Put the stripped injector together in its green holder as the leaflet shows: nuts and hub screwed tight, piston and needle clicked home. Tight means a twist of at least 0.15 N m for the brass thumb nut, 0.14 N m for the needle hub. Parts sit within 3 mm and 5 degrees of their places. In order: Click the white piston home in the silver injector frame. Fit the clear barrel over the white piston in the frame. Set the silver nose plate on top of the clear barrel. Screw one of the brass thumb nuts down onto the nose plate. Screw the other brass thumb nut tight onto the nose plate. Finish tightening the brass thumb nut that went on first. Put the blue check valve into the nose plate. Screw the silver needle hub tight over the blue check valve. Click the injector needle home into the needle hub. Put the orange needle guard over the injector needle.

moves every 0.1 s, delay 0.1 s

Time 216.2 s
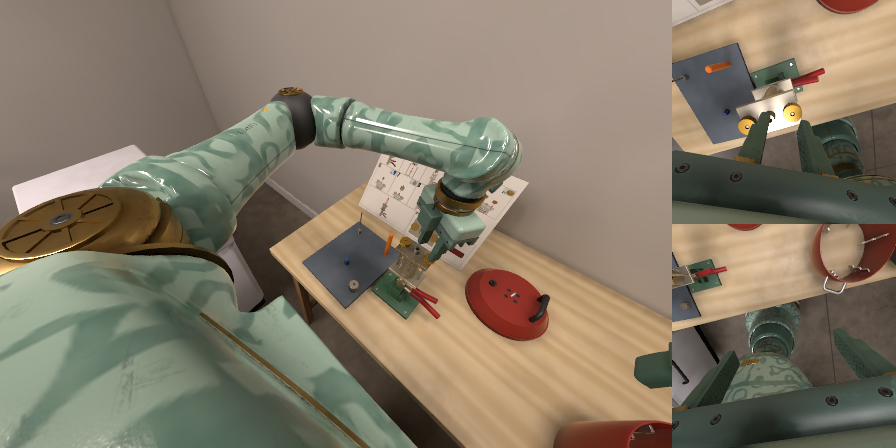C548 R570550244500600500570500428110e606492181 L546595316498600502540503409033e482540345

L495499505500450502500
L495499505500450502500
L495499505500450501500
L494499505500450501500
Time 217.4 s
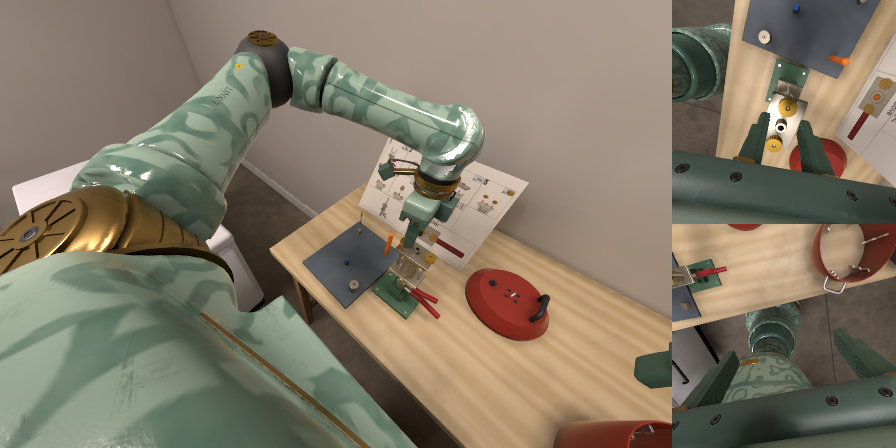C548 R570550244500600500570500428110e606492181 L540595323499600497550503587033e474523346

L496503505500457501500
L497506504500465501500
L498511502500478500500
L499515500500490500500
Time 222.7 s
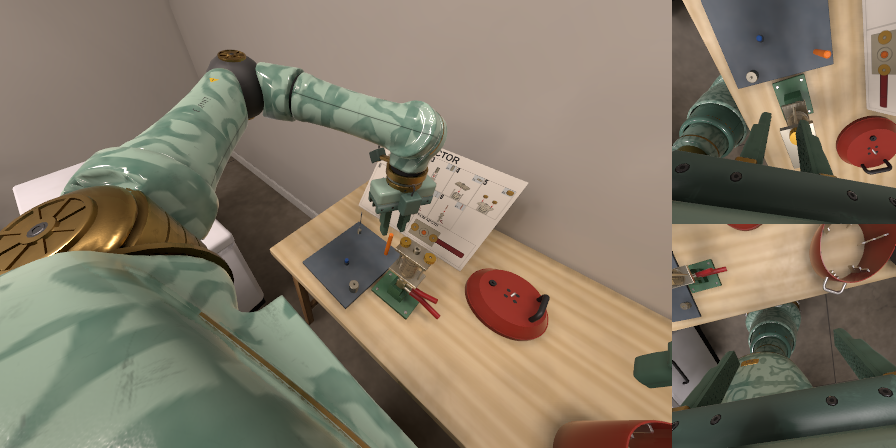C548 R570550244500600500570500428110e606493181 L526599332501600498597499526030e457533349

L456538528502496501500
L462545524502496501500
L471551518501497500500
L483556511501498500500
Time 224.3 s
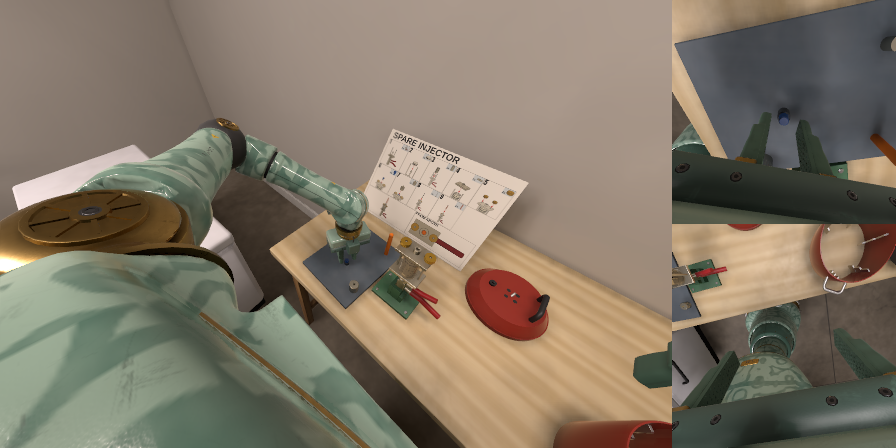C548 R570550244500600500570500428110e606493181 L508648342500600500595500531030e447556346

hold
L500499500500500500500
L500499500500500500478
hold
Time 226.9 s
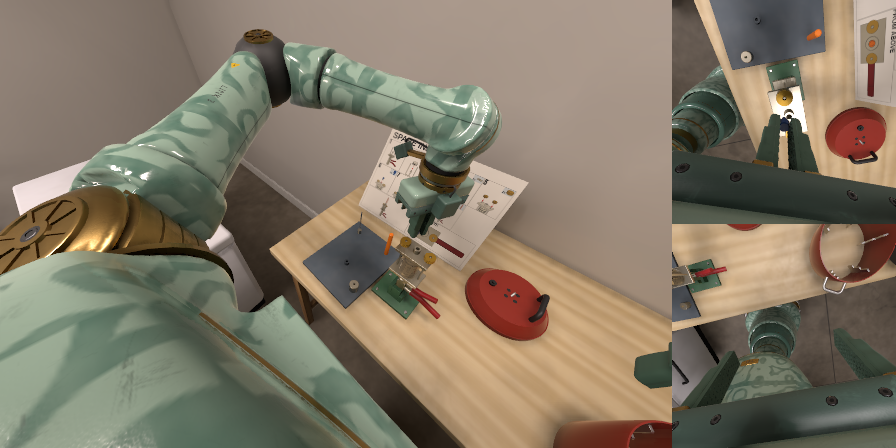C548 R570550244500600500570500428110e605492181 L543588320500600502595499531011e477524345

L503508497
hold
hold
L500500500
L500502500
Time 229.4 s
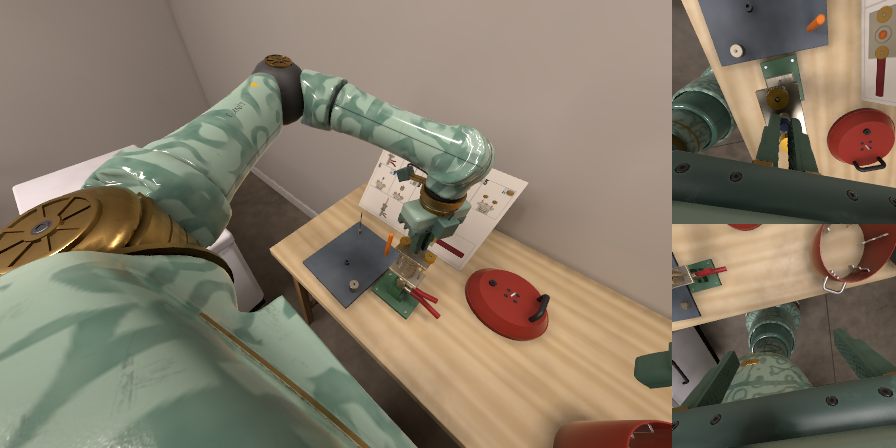C548 R570550244500600500570500428110e606492181 L544599320500600502595499531011e479531346

hold
hold
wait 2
L499500500500500500512
hold
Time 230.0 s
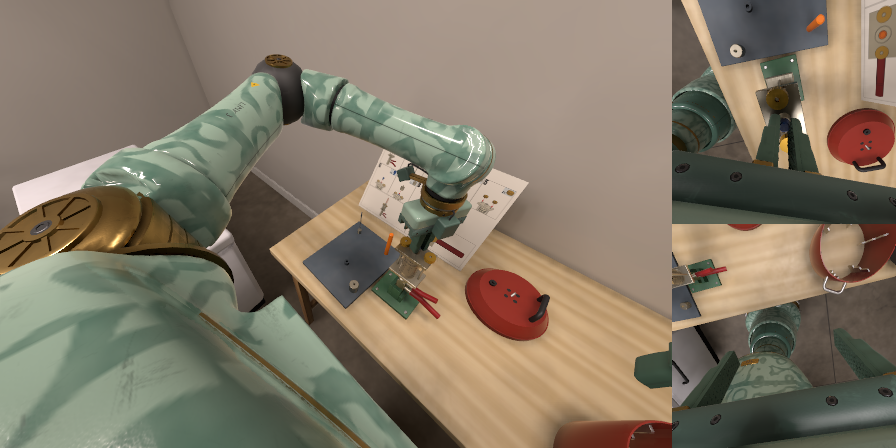C548 R570550244500600500570500428110e606492181 L544599320500600502595499531016e479531346

hold
hold
hold
hold
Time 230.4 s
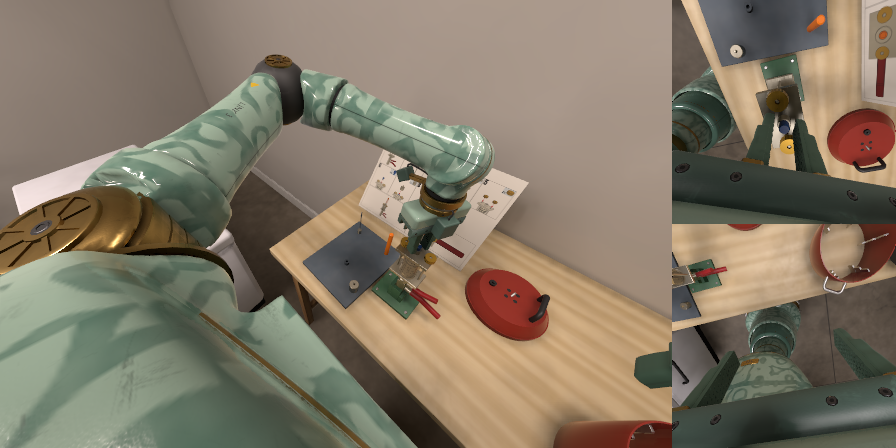C548 R570550244500600500570500428110e606492181 L544600320500600502595499531023e479531346

hold
hold
L500487500
L498476500500498500500
L493477500500490501500
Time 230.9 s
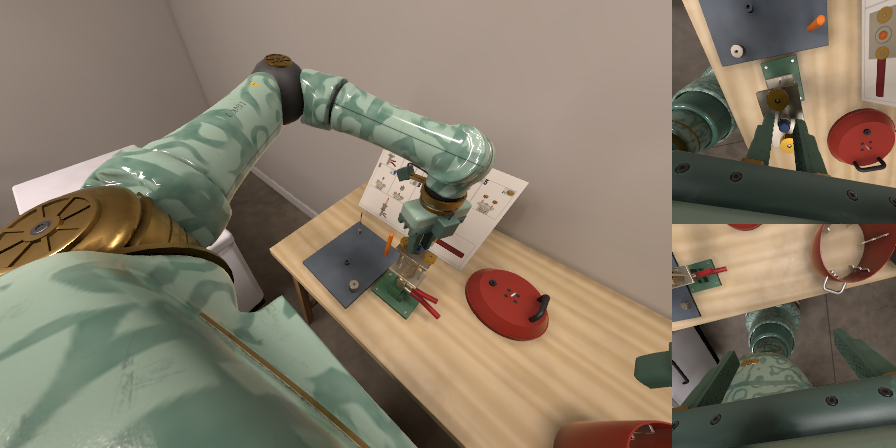C548 R570550244500600500570500428110e605492181 L544596320500600502595499531023e478528346

L486487500500481501507
L478497501500469501500
L472504502500461501511
L469509502499456501500
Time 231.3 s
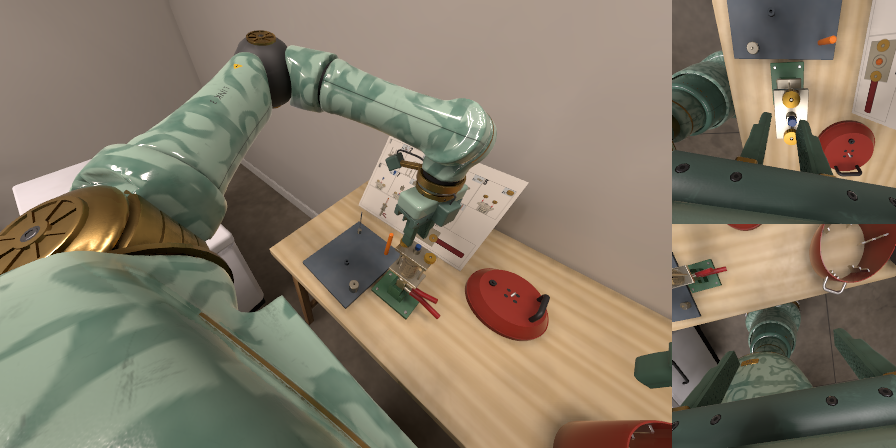C548 R570550244500600500570500428110e605492181 L537592320499600502579499561034e471523346

L468512502499454501506
L467516502500453501500
L467519502500453501504
L469526503500455500500
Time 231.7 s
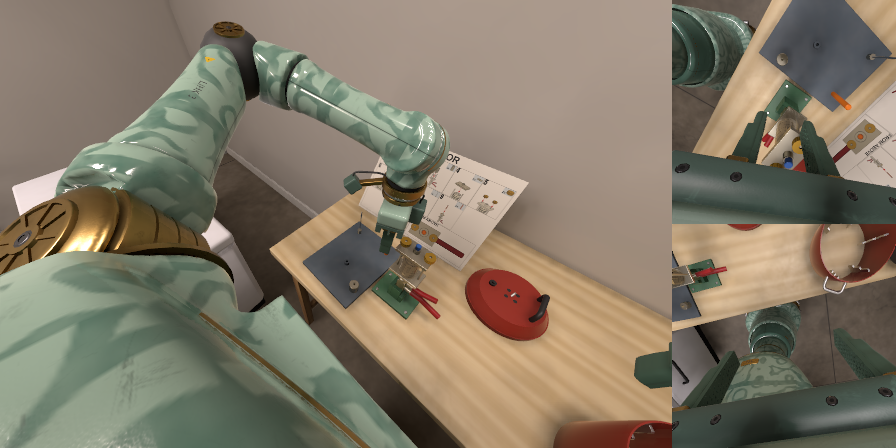C548 R570550244500600500570500428110e606492181 L523598321499600501524500597044e459523347

L472536503500459500500
L480548501500470501500
L488556500500483501500
L495557500500493500500
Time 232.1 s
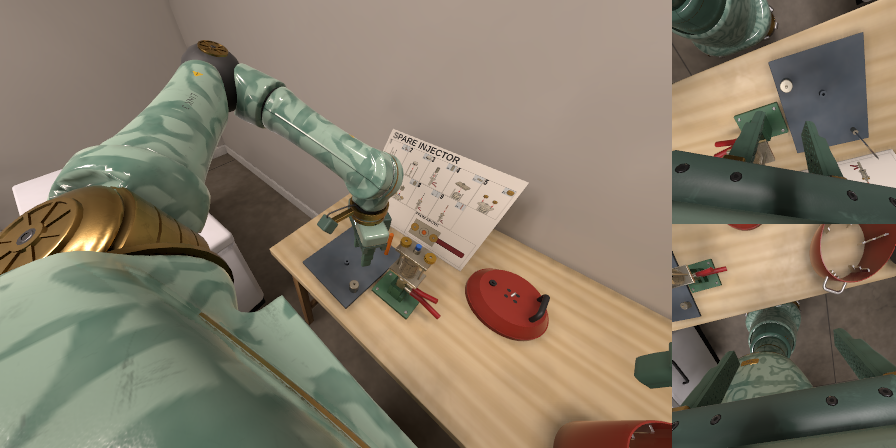C548 R570550244500600500570500428110e606492181 L513615321499600500473500596044e455533349

L499553500
L500541499
L500527499500500499500
L500514500
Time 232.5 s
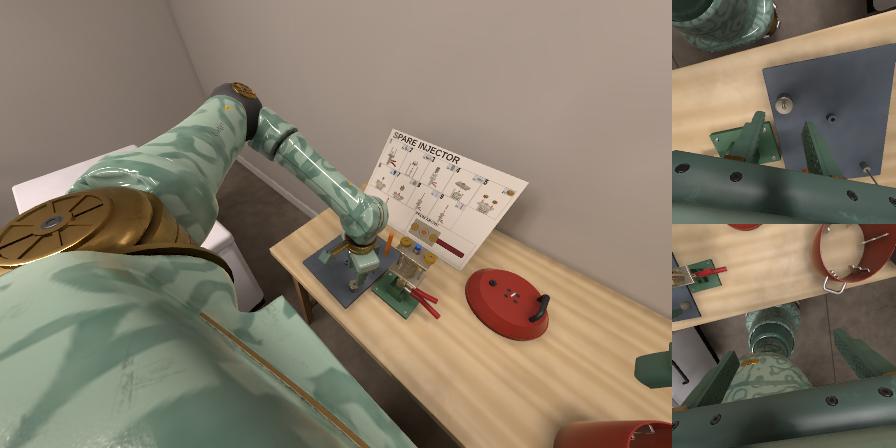C548 R570550244500600500570500428110e606492181 L512635321499600500469500595044e458543349

hold
hold
hold
L501512500
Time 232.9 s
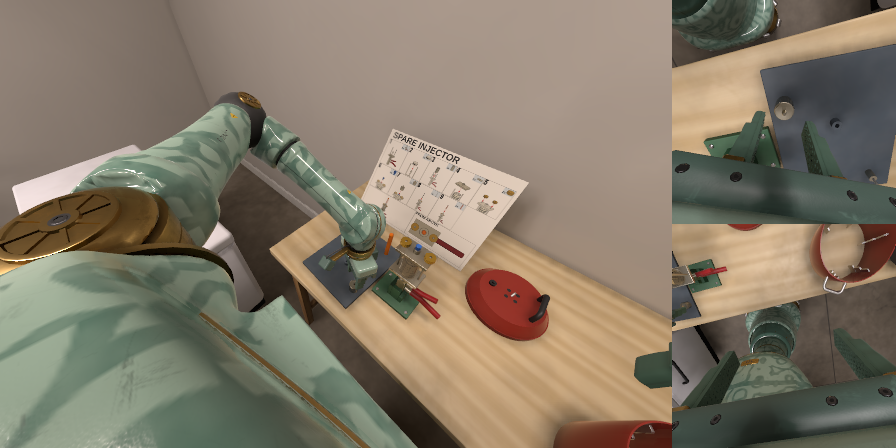C548 R570550244500600500570500428110e606492181 L512637321500600500469500595044e458544349

L501525500
L500528500
L500522500
L499512500
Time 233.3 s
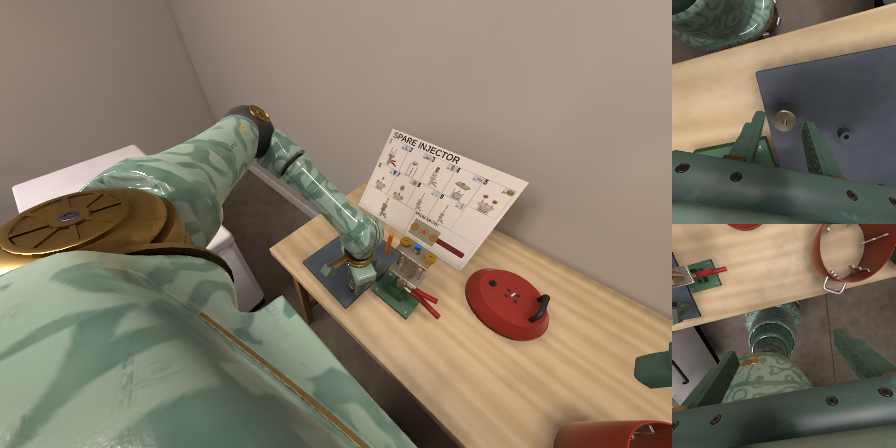C548 R570550244500600500570500428110e605492181 L512648322500600500469500595044e461551348

L500504499
hold
hold
L499499500501500500477
hold
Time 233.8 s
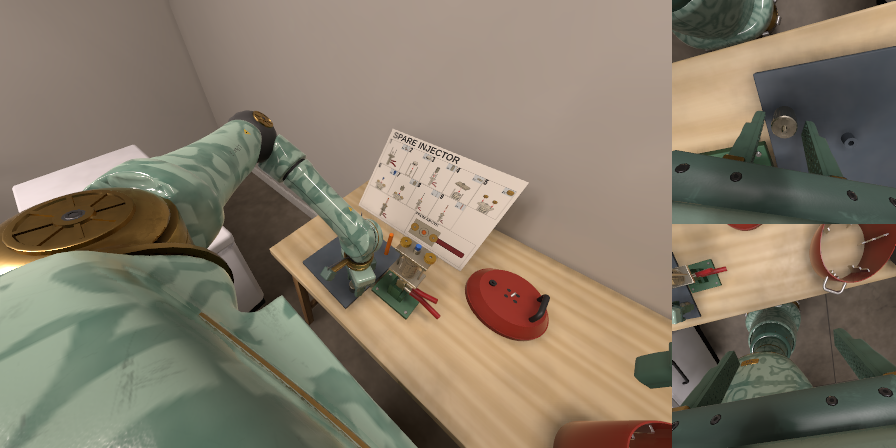C548 R570550244500600500570500428110e606492181 L512649322500600500469500595044e461551348

L500500500
hold
hold
hold
L500485500
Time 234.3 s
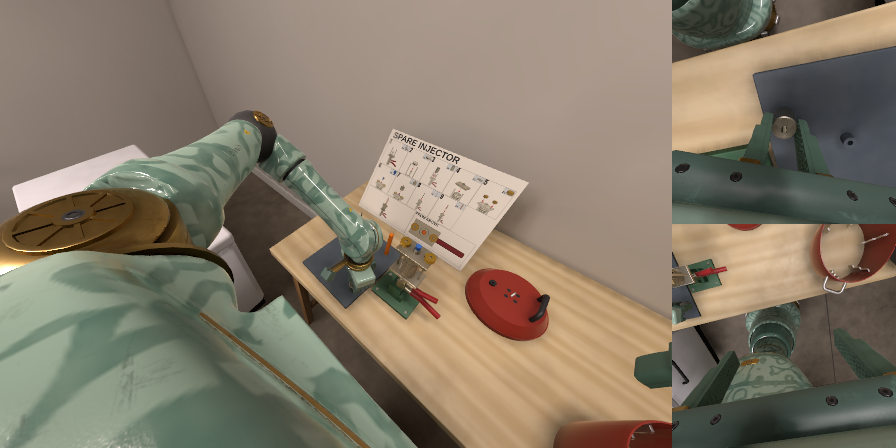C548 R570550244500600500570500428110e606492181 L512649322500600501469499595026e461551348

L500468500e493479503
L499451500e490468503
L498442500
L499436500
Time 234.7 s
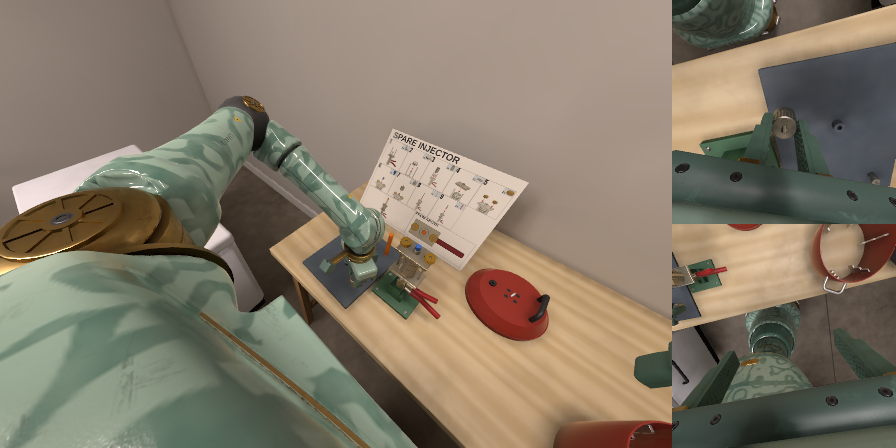C548 R570550244500600500570500428110e606492181 L512634322500600501469500595026e456540349

L501435500500498501500
L507438499499487501500
L515443499499475501500
L523454498499463501500
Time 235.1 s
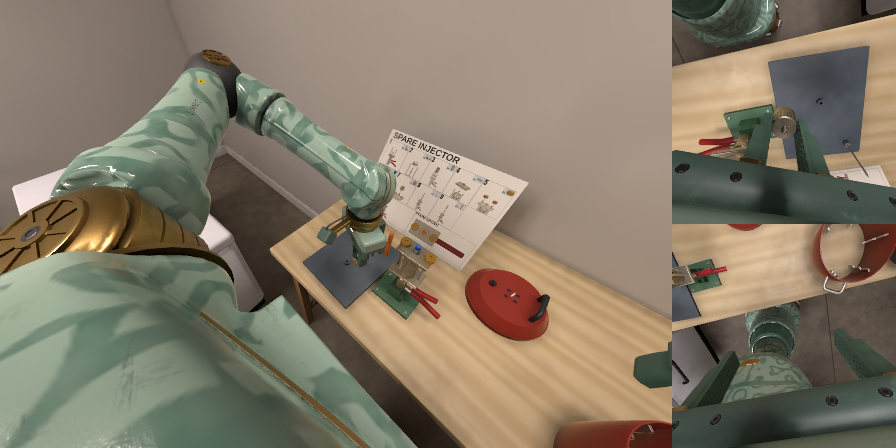C548 R570550244500600500570500428110e606493181 L514608322500600500457500590026e454525348

L528465498500455500500
L529475498500451500500
L529481499499451500500
L529484499499451500500
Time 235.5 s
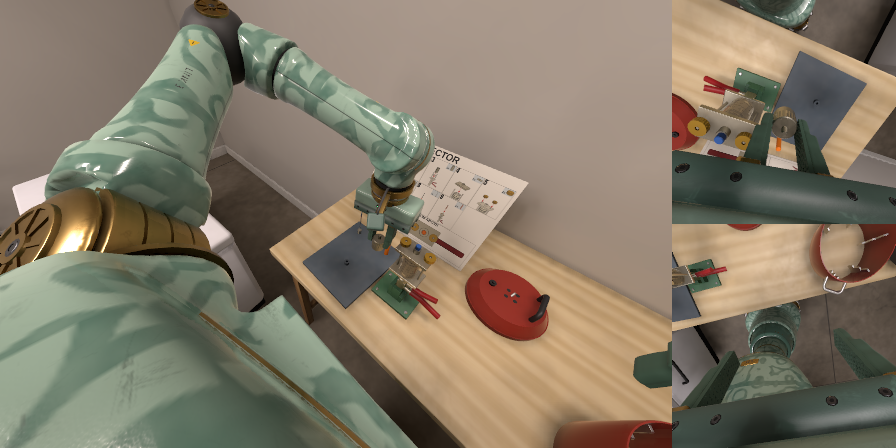C548 R570550244500600500570500428110e606492181 L526594321500600500411500546026e464513345

L529485498500451500500
L528485498500453500500
L526486498500456500500
L520489499500466500500
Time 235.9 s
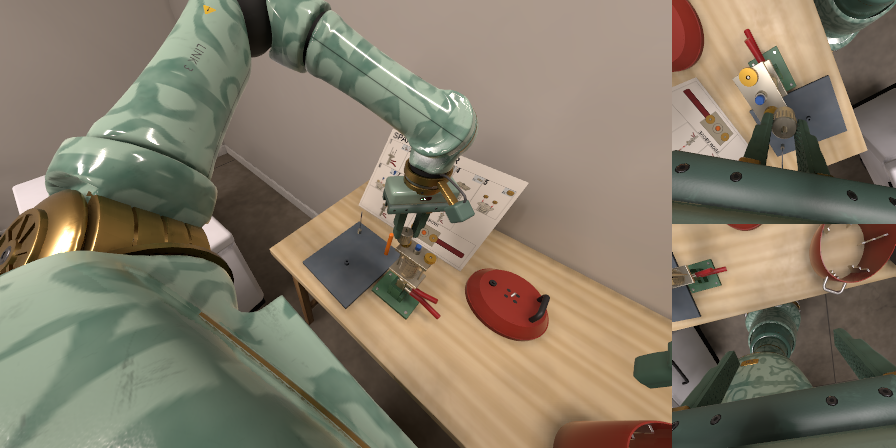C548 R570550244500600500570500428110e605492181 L538588321500600500403500478026e475504339

L513492499501477500500
L506495499500488500500
L502498500
hold
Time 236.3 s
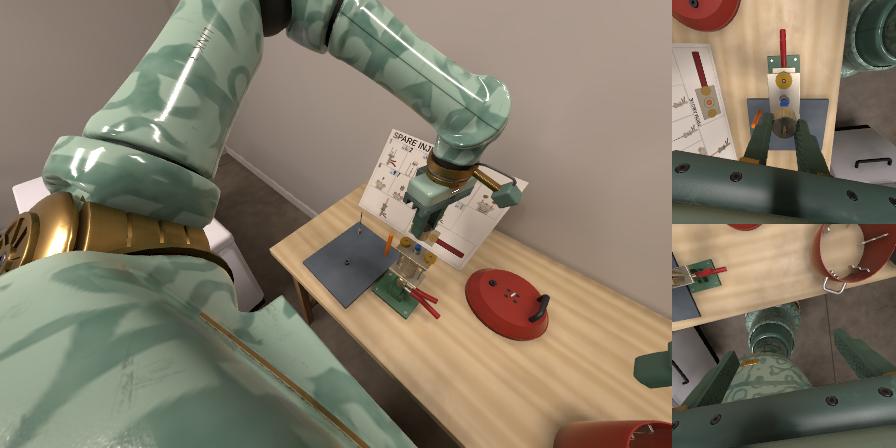C548 R570550244500600500570500428110e606492181 L543585321500600501414501450026e479501336

hold
L501507498501500500500
L502513496
L501515496
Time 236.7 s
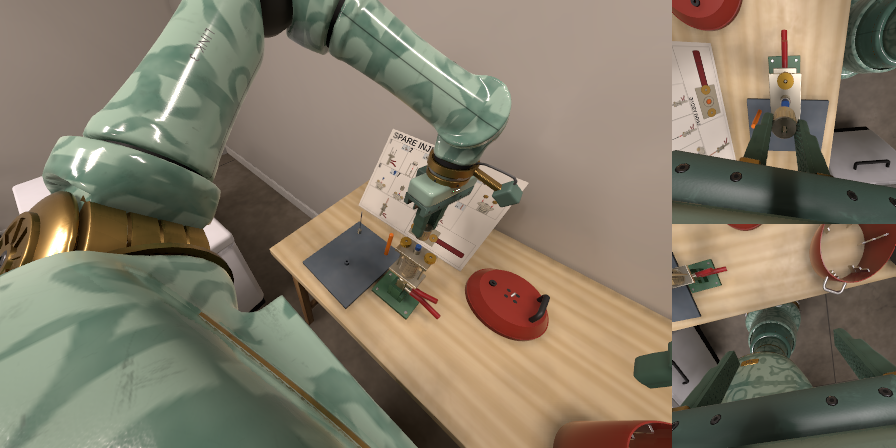C548 R570550244500600500570500428110e606493181 L543588321500600501413501450026e481502336

L500513498
L500507500
hold
hold
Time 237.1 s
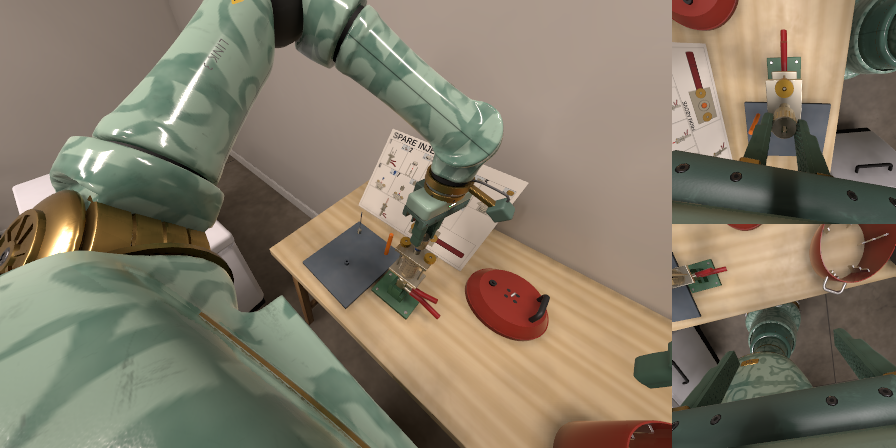C548 R570550244500600500570500428110e606492181 L543592320500600501413501450026e482504336

hold
L499500499501500501500
L499501499
L500502500
L500504500
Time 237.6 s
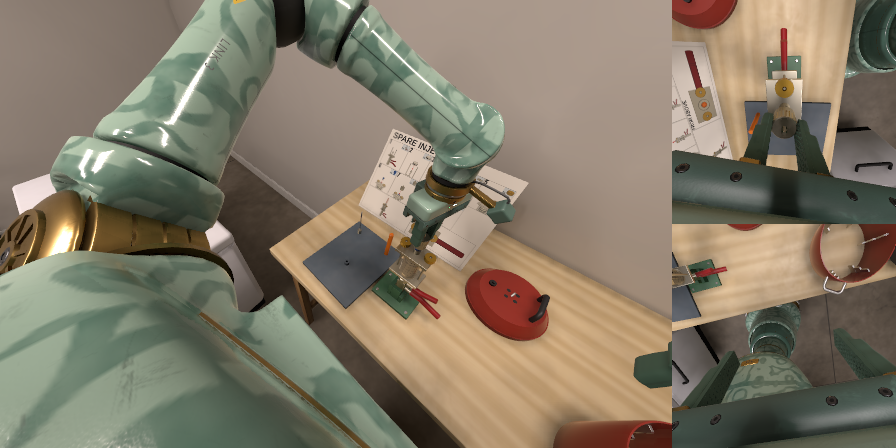C548 R570550244500600500570500428110e606493181 L543592320499600502413501450026e483504336

L499505500
L499505500
L500505500
L500505500
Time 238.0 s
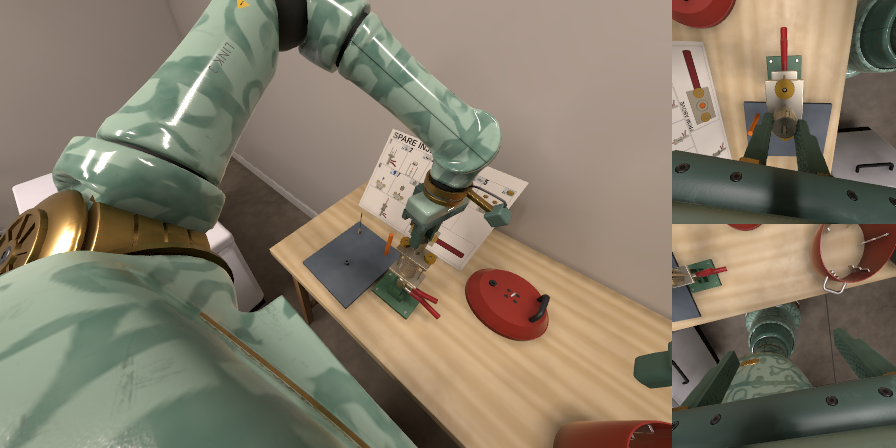C548 R570550244500600500570500428110e606492181 L543595320499600502413501450026e484505337

L500505500
L499505499
L499506500
L499505500
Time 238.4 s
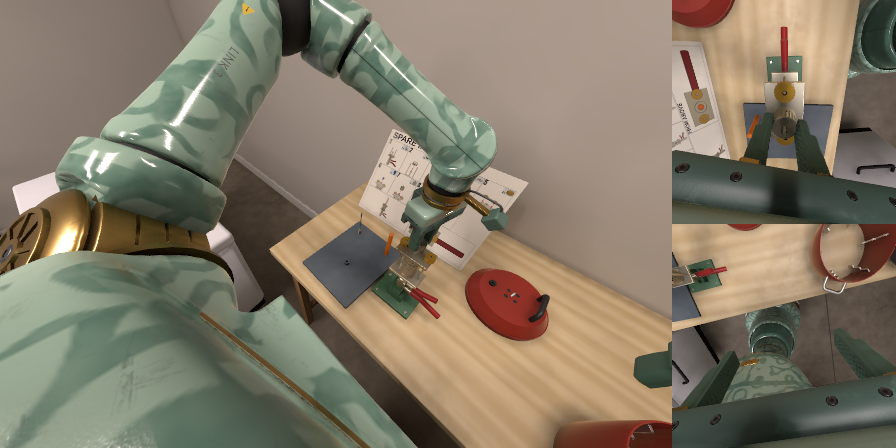C548 R570550244500600500570500428110e606493181 L543597320499600502413501450026e484507337

L500499500
hold
hold
hold
